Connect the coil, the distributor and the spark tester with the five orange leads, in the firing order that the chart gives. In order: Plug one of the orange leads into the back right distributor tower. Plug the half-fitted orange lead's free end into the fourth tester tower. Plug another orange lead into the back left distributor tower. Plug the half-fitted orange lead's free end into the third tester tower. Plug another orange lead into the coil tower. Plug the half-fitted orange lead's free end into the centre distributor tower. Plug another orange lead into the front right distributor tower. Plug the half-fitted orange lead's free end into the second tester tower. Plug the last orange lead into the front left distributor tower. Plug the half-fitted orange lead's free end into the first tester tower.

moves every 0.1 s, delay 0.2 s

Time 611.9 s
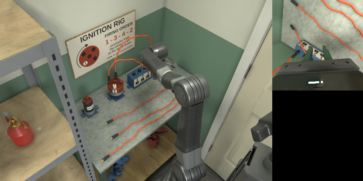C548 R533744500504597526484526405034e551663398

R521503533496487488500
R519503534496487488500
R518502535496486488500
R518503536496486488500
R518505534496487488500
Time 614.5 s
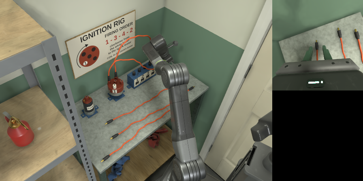C548 R557762537538591519545500411033e544686437

R502512501
R502511500
R502511500
R501509500
R501507499
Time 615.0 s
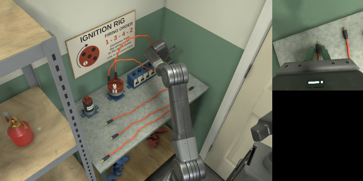C548 R558770538537591520547500412028e544688440

R501504499
hold
hold
R500499498500500500472
hold
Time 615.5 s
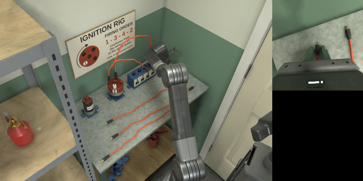C548 R558774538537591520547500412028e544689441

hold
hold
hold
hold
hold
hold
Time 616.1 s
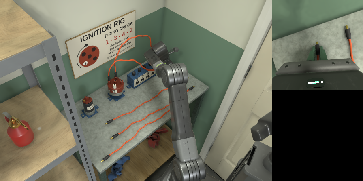C548 R558774538537591519547500412014e544689441

R500490499500501502500
R499481498500503505500
R499475493500506510500
R498473489499508513500
R497472486499509514500
R496472485499510515500
R496472485499510516500
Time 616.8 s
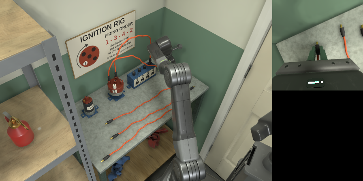C548 R558763535524596516537506407014e549683436

R496473484499510516500
R495474485499510516500
R491475486499510516500
R488478488499510516500
R484481489499510516500
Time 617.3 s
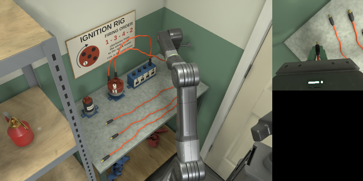C548 R555748528497599513515513402014e555676427

R481484490499510516500
R478486491499510516500
R473489493499510516500
R470491495499510516500
R468493496499510516500
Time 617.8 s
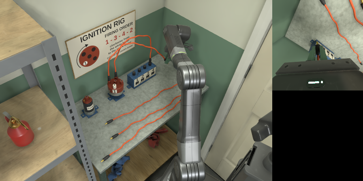C548 R544739523470594515492513401014e557672421

R467494496499510516500
R467496498499510516500
R468499501500509516500
R471504505500508514500
R474508507499508512500
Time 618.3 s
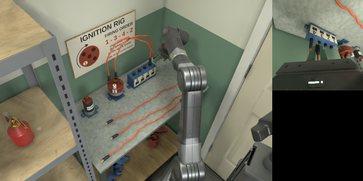C548 R526737522446582521470505405014e557670417

R480508506500506509500
R487505504500504506500
R494502502
hold
hold
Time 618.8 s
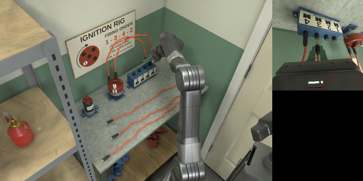C548 R515740525436572527459498409014e555671419

hold
R500504498501500501500
R500508498502500501500
R501509498
R500508498
R500508499
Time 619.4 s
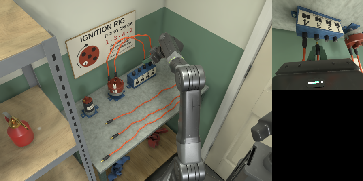C548 R515743525435570528459499409014e555672419

R500509499
R499510499
R499510499
R499512500
R499514500
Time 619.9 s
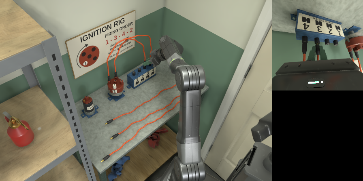C548 R515746525434570529459499409014e555672420

hold
R499510500
R499504500
R499499500
R499497500
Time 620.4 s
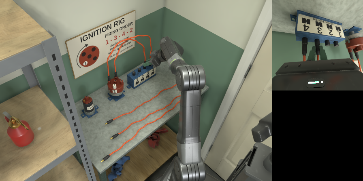C548 R515747525434569529459499409014e556672421

hold
hold
R499492499
R499486499
R499481499
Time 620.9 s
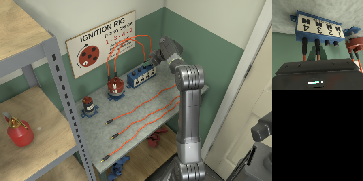C548 R515747525435571528459498409014e555672421

R500478499
R500482499
hold
hold
hold
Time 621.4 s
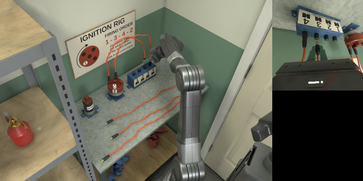C548 R515741525435570528459499409014e555671419

R500504499
R500508499
R500509499
R500508499
R501508499
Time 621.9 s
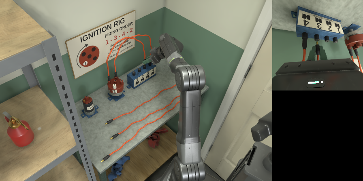C548 R515744525435570528459499409014e555672420

R500510500
R500510500
R499512500
R499514500
R499513500
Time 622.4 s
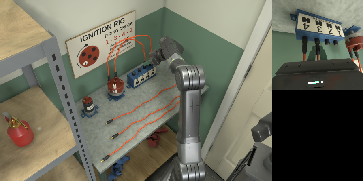C548 R515746525434569529459499409014e556672420

R499513500
R499512500
R499506500
R499499500
R499498500
